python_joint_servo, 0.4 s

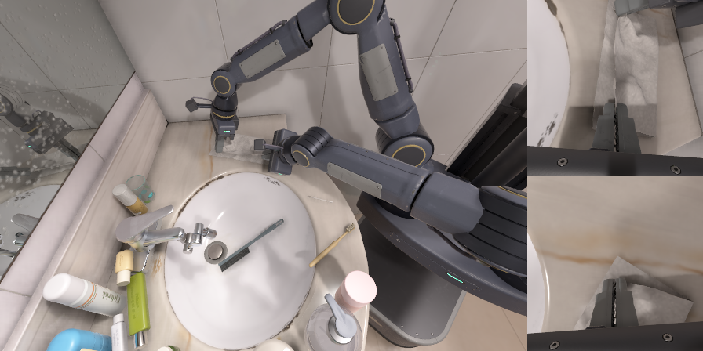R joints 55 13 -4 89 2 44 -36, 334 -630 824, 30 -15 -94, -44 -90 0, 2. L joints -48 81 45 57 132 -32 38, 264 -487 829, -7 -74 -67, -74 -41 53, 2. Torso joints 349. Camera 580 -127 1339, -39 -48 -78, -70 71 -9
right.servo_j([0.955, 0.232, -0.061, 1.555, 0.034, 0.766, -0.629])
right.gripper.move(0.002)
left.servo_j([-0.837, 1.410, 0.781, 1.001, 2.310, -0.560, 0.666])
left.gripper.move(0.002)
torso.move(0.349)

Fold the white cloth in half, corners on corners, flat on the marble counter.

right.servo_j([0.949, 0.251, -0.062, 1.562, 0.032, 0.740, -0.622])
right.gripper.move(0.034)
left.servo_j([-0.830, 1.419, 0.779, 1.006, 2.305, -0.550, 0.663])
left.gripper.move(0.020)
